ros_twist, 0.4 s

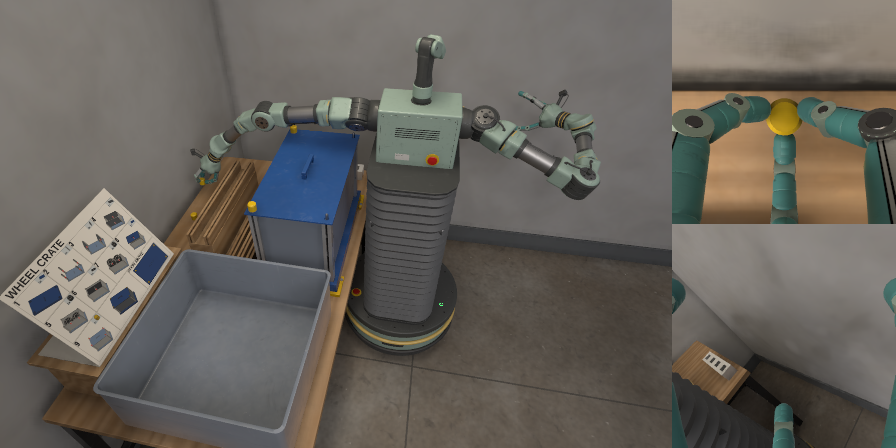R 333 -411 1042, 70 70 -13, 27 -44 -86, 142, tips 0 -82 146, 71 41 146, -71 41 146. L 70 940 718, 0 55 -83, 87 41 27, 23, tips 0 20 146, 18 -10 146, -17 -9 146. Base. Camera -1359 -4 1892, 72 16 -68, 20 -98 -3

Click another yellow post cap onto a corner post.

right_twist: {linear: {x: 0.000, y: 0.000, z: 0.000}, angular: {x: 0.00, y: 0.00, z: 0.00}}
right_gripper: {position: 0.142}
right_thumb: {thumb_x: 0.000, thumb_y: 0.000, thumb_z: 0.000}
right_index: {index_x: 0.000, index_y: 0.000, index_z: 0.000}
right_middle: {middle_x: 0.000, middle_y: 0.000, middle_z: 0.000}
left_twist: {linear: {x: -0.001, y: -0.003, z: 0.017}, angular: {x: 0.00, y: 0.00, z: 0.00}}
left_gripper: {position: 0.009}
left_thumb: {thumb_x: 0.000, thumb_y: 0.000, thumb_z: 0.000}
left_index: {index_x: 0.000, index_y: 0.000, index_z: 0.000}
left_middle: {middle_x: 0.002, middle_y: -0.001, middle_z: 0.000}
cmd_vel: {linear: {x: 0.000, y: 0.000}, angular: {z: 0.000}}
